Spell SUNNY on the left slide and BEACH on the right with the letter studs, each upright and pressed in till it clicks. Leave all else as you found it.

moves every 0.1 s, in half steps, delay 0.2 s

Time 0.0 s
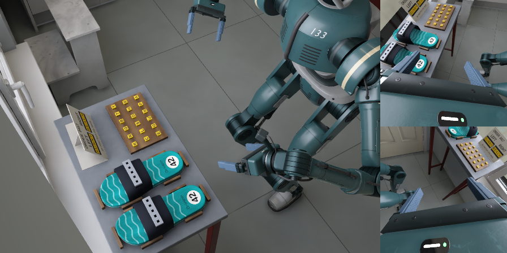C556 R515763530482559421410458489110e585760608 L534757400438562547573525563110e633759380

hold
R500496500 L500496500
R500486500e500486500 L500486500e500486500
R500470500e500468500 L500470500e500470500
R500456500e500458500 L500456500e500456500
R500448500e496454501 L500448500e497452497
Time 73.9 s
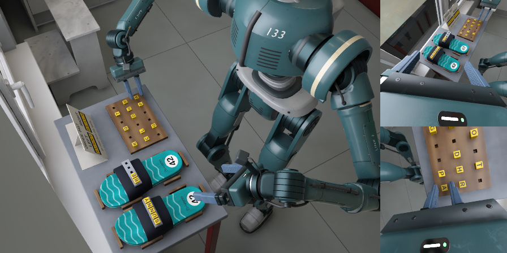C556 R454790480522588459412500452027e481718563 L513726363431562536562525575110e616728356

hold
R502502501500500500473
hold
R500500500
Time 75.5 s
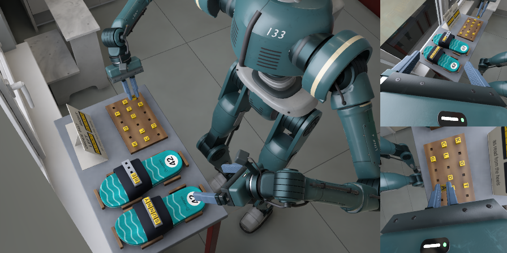C556 R454773463523588459412500452014e474723554 L513726363431562536562525575110e616728356

R500480397
R500488397
R501492395499500502500e483538395
R501496395499498502500
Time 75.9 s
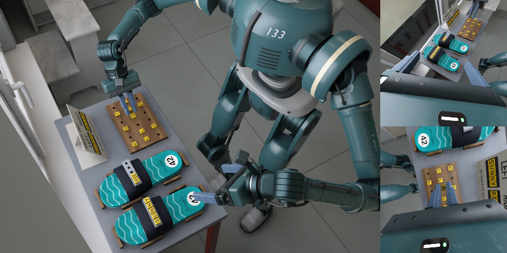C556 R455768442524588459413501451014e467733533 L513726363431562536562525575110e616728356

R502498396
R502500396
R502502396
R499506406
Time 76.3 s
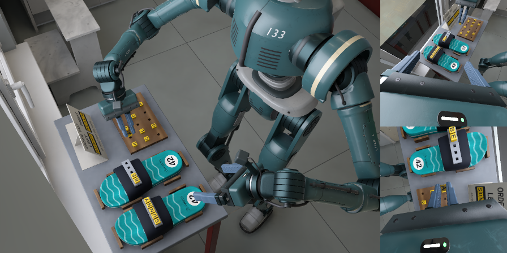C556 R455768422524588460413501450014e465737517 L513726363431562536562525575110e616728356

R499512419
R500514443
R500514463
R500508484
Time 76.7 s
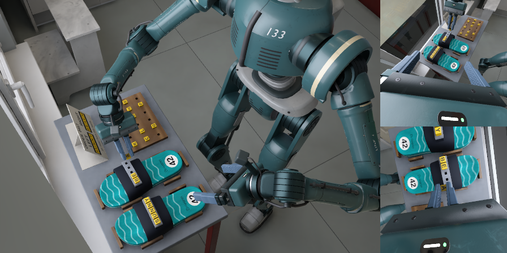C556 R455770403524588460413501450014e465737495 L513726363431562536562525575110e616728356

hold
hold
R504504493500498500500
R509506484500496500500
R513510477
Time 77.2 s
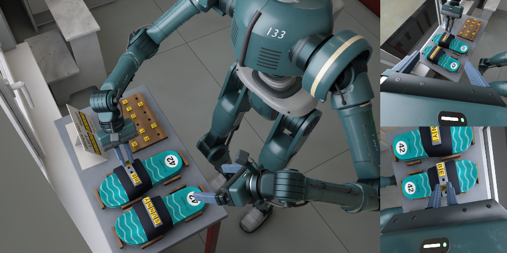C556 R455771400524588459413500450014e465737493 L513726363431562536562525575110e616728356

R513512477500498500500
R509516484
R504516493
R503518499
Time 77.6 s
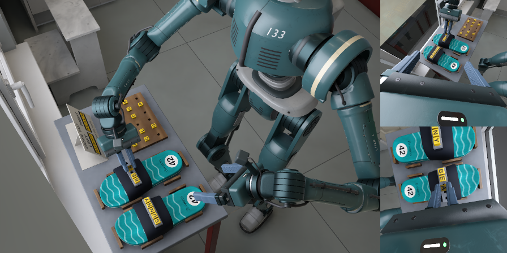C556 R458773396524588460414500448014e466737489 L513726363431562536562525575110e616728356

R504520497
R504526497
R505530496
R504528493e513512493
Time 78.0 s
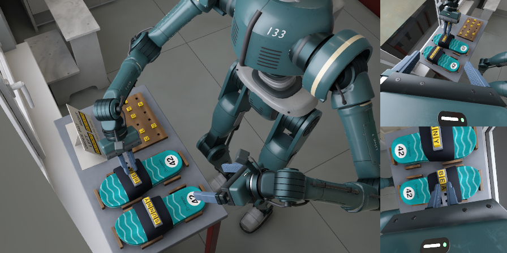C556 R458775396524588460415500448015e467737489 L514725363430562536562526575110e616728356

R504534493
hold
hold
hold
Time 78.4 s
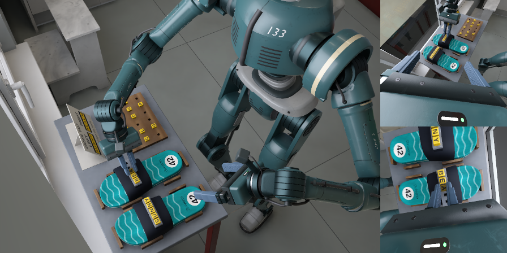C556 R458776396524588459415500448015e467738488 L514725363430562536562526575110e616728356

R503524495
R502516496
R501506498
R500496500
R500494500
